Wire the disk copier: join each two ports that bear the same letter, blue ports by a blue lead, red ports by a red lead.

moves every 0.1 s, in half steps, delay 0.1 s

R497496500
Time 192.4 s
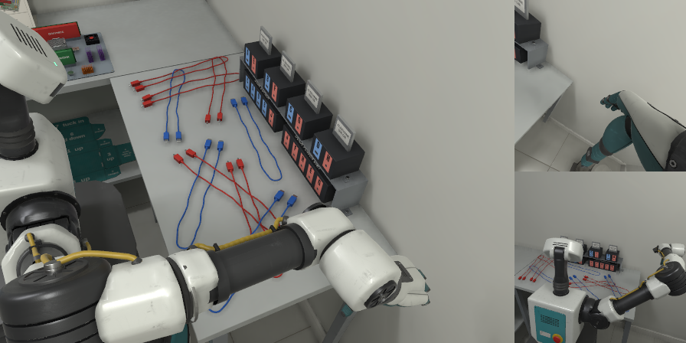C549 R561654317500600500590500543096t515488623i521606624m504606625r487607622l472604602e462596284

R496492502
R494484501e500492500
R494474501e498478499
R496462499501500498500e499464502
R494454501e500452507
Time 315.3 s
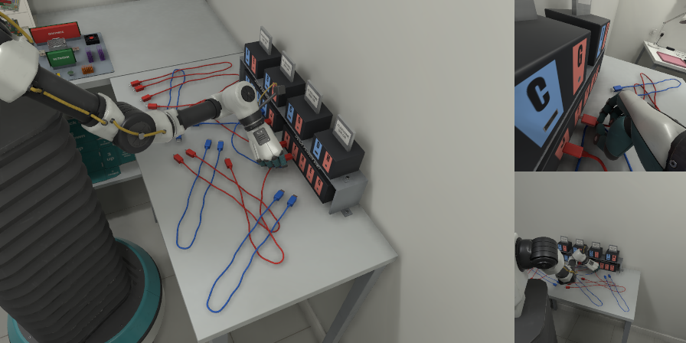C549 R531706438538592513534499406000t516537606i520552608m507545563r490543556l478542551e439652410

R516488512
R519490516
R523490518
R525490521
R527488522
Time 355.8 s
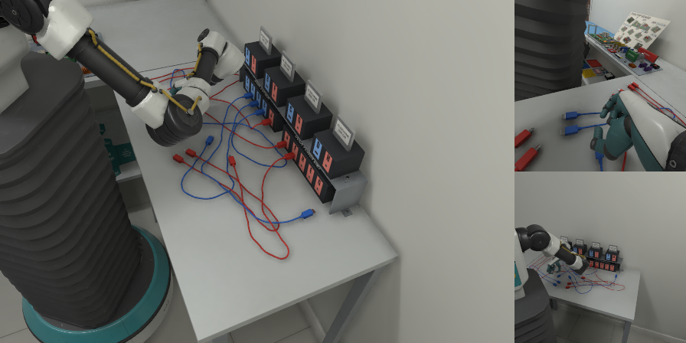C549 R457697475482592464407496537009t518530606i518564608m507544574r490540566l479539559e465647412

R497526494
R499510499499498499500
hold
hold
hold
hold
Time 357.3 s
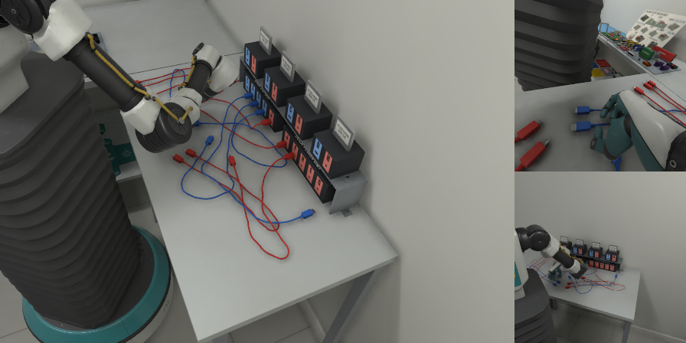C549 R454706470484591462405497532009t518530606i518564608m507544574r490540566l479539559e458652410

R499516496
R499506496t500503500i501494499
R497502494t500503500i501494499
R496502493i500495500
Rt500502501i500495500
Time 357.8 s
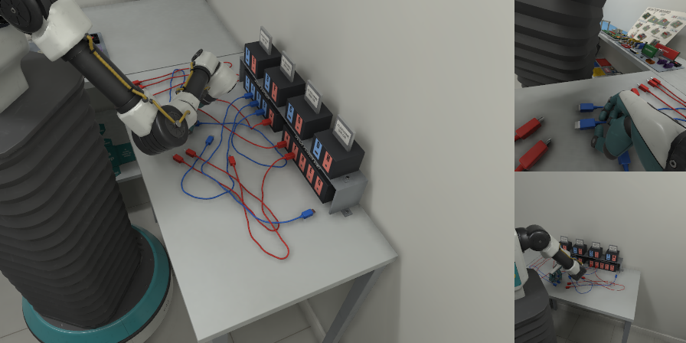C549 R454710468484591462405497532001t518534605i519557608m507544574r490540566l479539559e457653410

Rt500502501i500495500
Rt500498501i501495499
Ri501495499
Rt500502499i500498498m500500499
Rt501507498i501495496m500500497r500500498l500501498
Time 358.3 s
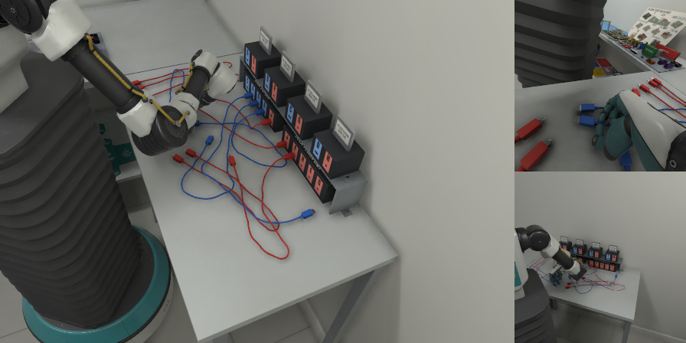C549 R454710468484591462405497532000t518535605i519551608m507544574r490540566l479539559e457653409

Rt501510496i502492494r500500497l501500497
R496488498t501510496m500500497l501500497
R494468500i502491495m500500497r500500497l501500498
R500442508500506500500t501508497i502492496m500500497r500500497l500500498
R508426520500516500500t500505498i501495497m500500497l500500498
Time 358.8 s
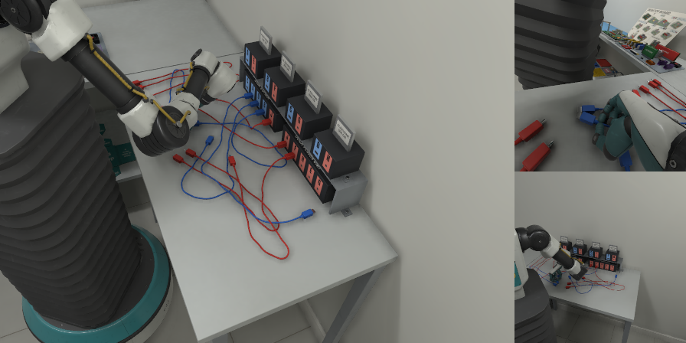C549 R453708468484591462405497532000t518537605i519551607m507544570r490540562l479539556e458651408

R513432529500532500500t500504499i501495498m500500497r500500497l500500498
R517460530500550500500t500506498i501494497m500500497l500501498
R520484531500564500500i501493496m500500497r500501497l500501498
R520492531500568500500t501508496i502492494m500500497l500501498
R520494531500568500500t501509496i502491494
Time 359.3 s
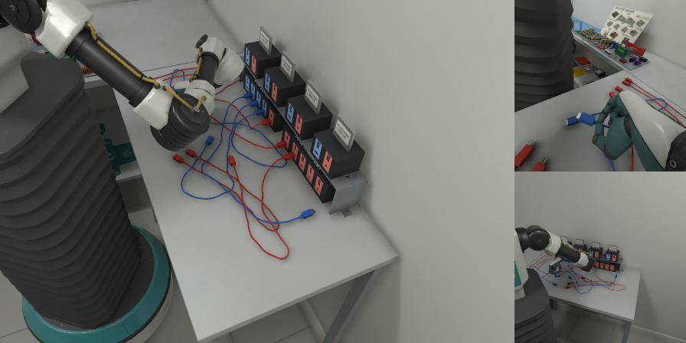C549 R457696474473591469420497560000t518537606i519551608m507544566r490540558l479540553e471638401

R521494532500568500500t501510495i502490493m500501498r499501499l500501499
R521494532501568499500t501511495
R520494531501570499500r499501499l500501499
R519494529500568497500r500501499
R519496529499564499500i502489493r500502499
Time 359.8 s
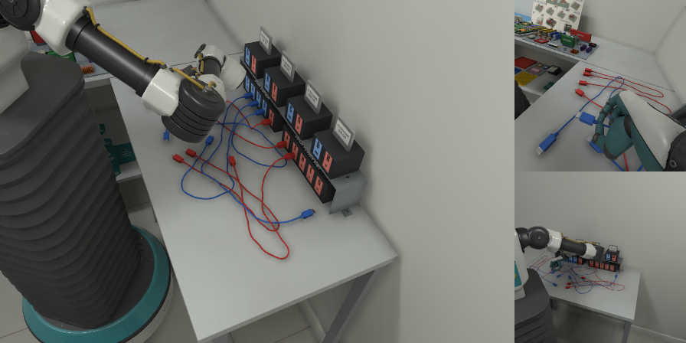C549 R462695482461591489468498595000t518537606i520551608m507545563r490542557l478541551e479621393

R516494529500562500500
R514494527500560500500
R512494527501558499500
R513494529501560499500
R516494529500566500500
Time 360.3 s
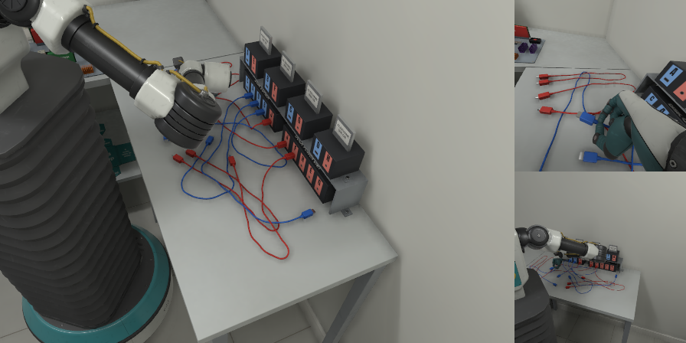C549 R466694490461591509519499598000t518537606i519551608m507545563r490543556l478542551e476622386

R517494530500568500500
R517494533500570500500
R516494535499570499500
R516494535499570499500
R516496535499570499500
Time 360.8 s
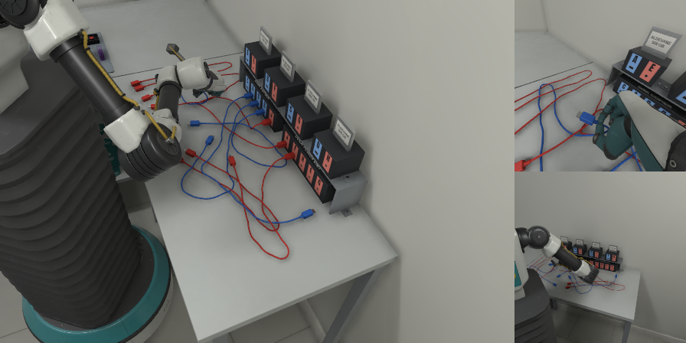C549 R471692498472591529569499572000t518537606i519551608m507545563r490543556l478542551e454647386

R514496533499570501500
R514496530499568501500
R514498530497568500500
R513502526497568500500
R510504523499568499500
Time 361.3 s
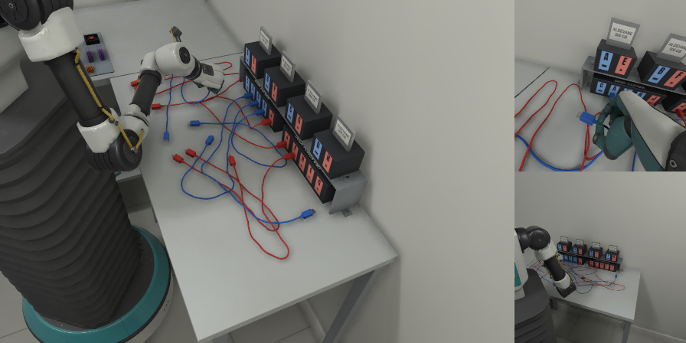C549 R476692505492591540598500521000t518538606i519551608m507545563r490543556l478542551e428665407

R510504520499568499500t501509495i502491493
R509506519499568501500t501510495i502490493
R509508516499568501500t501509495
R508510512500568500500t500506497i501493495
R508510509500568500500t501505498i501494496
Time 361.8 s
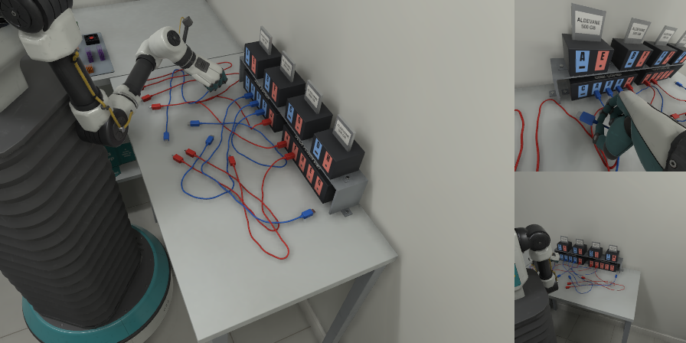C549 R480694510514592537593500463000t518537606i520551608m507545563r490543556l478542551e417667430

R508512506500568500500
R507512505500568500500t500505498
R507514505500566500500
R508514506500566500500
R511514506500564500500t500506497
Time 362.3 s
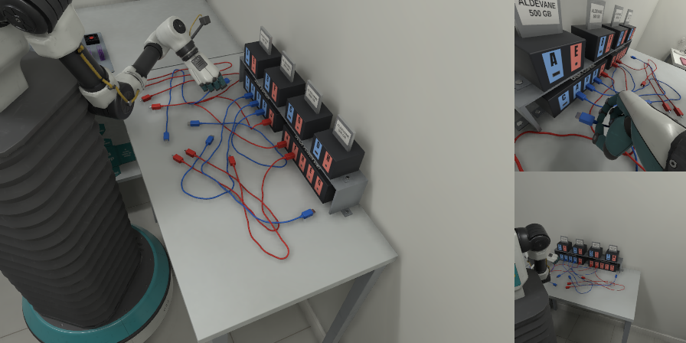C549 R483697511533592523557500418000t518537606i520551609m507545563r490543556l478542551e418662450

R522518509500550500500
R535526514501534501500t500505498
R539528516501516501500
R535522514t500506497i500493495
R520512506500500500500t500507497i500492495
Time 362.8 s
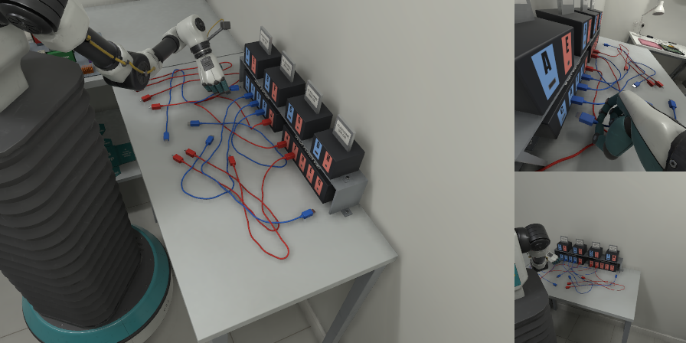C549 R490704514539592509522501403000t518537606i520551609m507545563r490543556l478542551e427651466

Ri501493495
Rt500505498i500494496
hold
hold
hold
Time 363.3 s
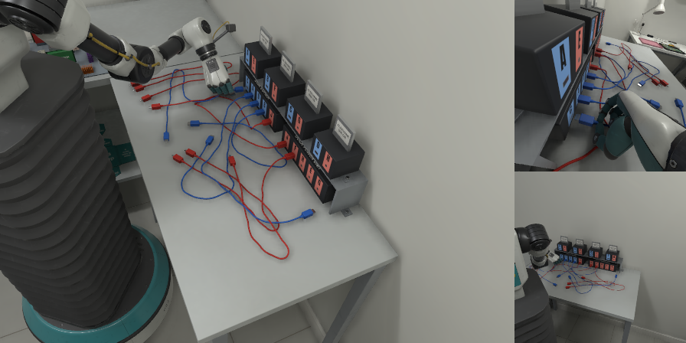C549 R493705515539592509522501402000t517537606i519551609m507545563r490543556l478542551e429649468

hold
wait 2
R497496500497496497500
R499496499495490494500
R499494499493482490500
R500494497495480488500
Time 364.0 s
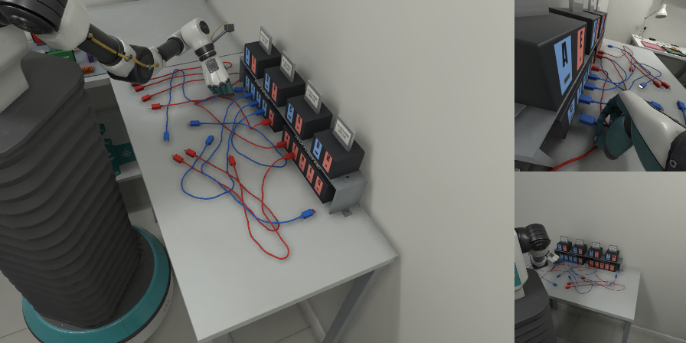C549 R493705515540591509527498404000t517537606i519551609m507545563r490543556l478542551e428649468

R499494496496482490500
R499496496498486491500
R499496499497492494500
hold
hold
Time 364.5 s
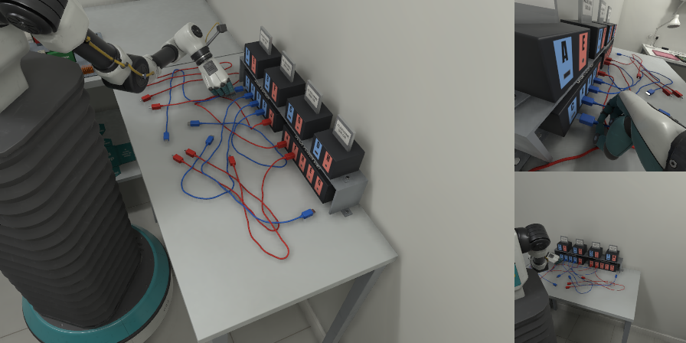C549 R494705515545588511538492408000t517537606i519551609m507545563r490543556l478542551e426653463

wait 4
R500496500499500499500
R503496500499498496500
R504496502
R501498499499500499500
R500496500
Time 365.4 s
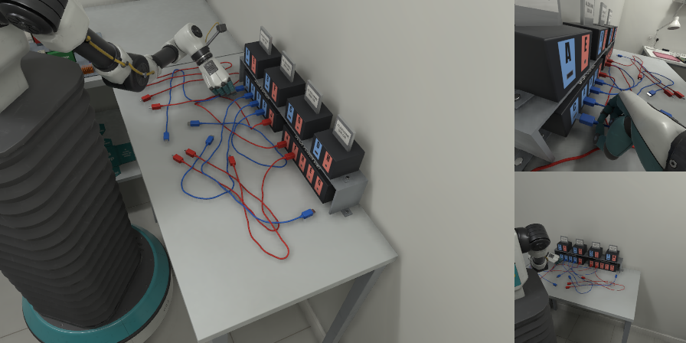C549 R494705515547588511538491408000t517537606i519551609m507545563r490543556l478542551e426653464

R500496500
R503496500
R504496502
R506496503
R506496503
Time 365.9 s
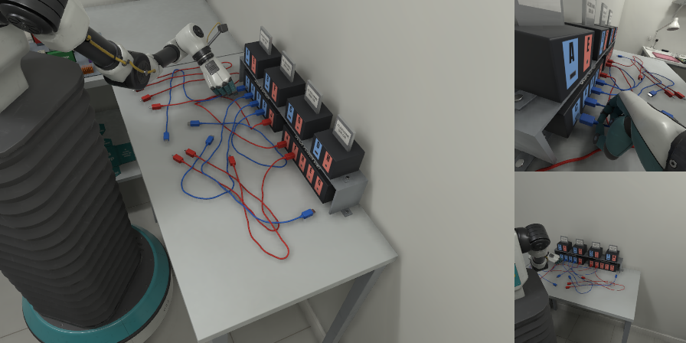C549 R495705515547588510538490408000t517537606i519551609m507545563r490543556l478542551e426652465

Rt502506497i502493495
Rt502507496i502492494
Rt502508496i502491494
Rt501509495i500490493
Rt502510495
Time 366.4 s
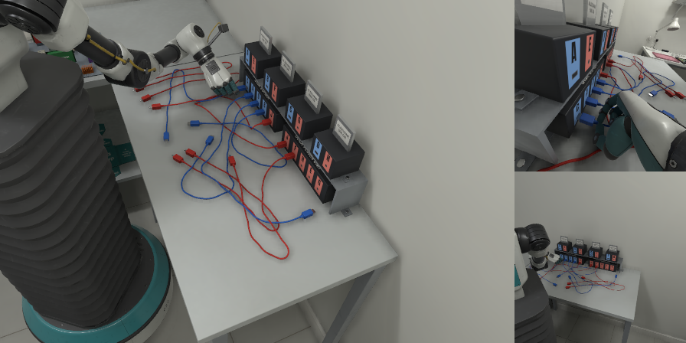C549 R496705516547588510538490408000t517537606i519551608m507545563r490543556l478542551e427651466

Rt502511495i502489493
hold
R506494503
R512494508
R518494511
R524494514
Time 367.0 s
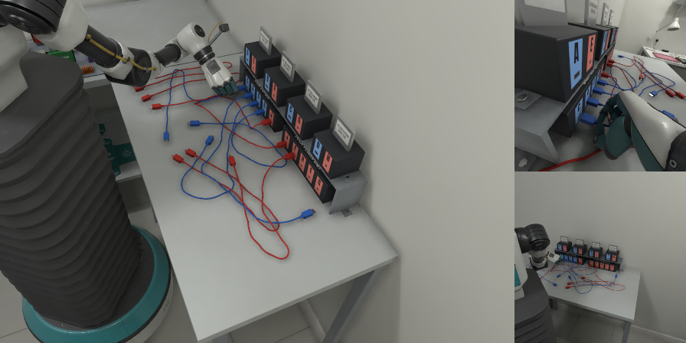C549 R496705516546588510538490408000t517538606i520551608m507545563r490543556l478542551e427650467

R529492517
R533490518
R530490518
hold
R521492514
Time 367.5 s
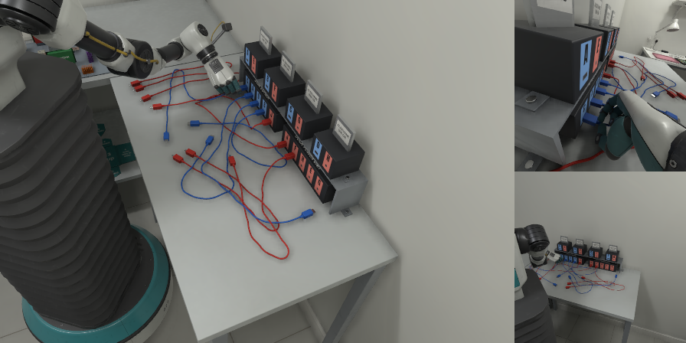C549 R498705517546588509537490408000t514539604i520553608m507545563r490543556l478542551e429647470

R511492506
R503494500
R499494496
R499496496
R499496496
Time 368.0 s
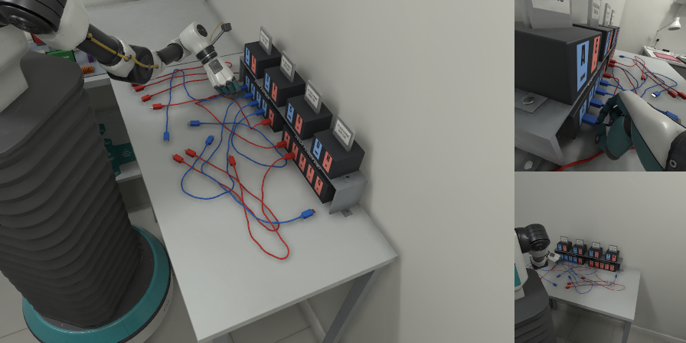C549 R498705517547588510538491408000t514539605i520552609m507545563r490543556l478542551e428649468

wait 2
Rt504508496i501490493
Rt504505498i501492495
Rt504504499i501493496
Rt504505498i500492495
Rt503507497i499491494
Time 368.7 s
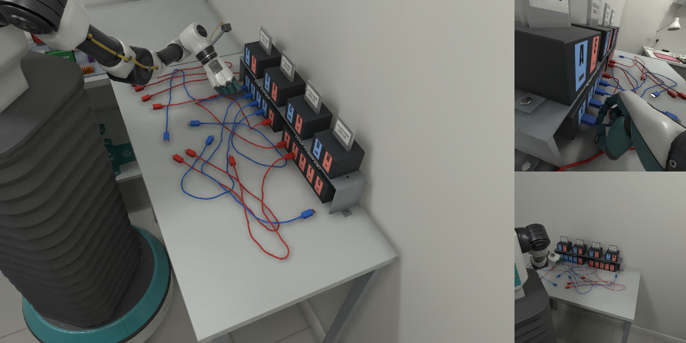C549 R498705516547588510538490408000t515538606i521552609m507545563r490543556l478542551e428650467

Rt503508496i500490493
Rt503509495i501489492
R497494500t503510495
Rt503506497i501495495m499500502r500499502l500499501
Rt503498500i500505498m499499507r500498505l501498505
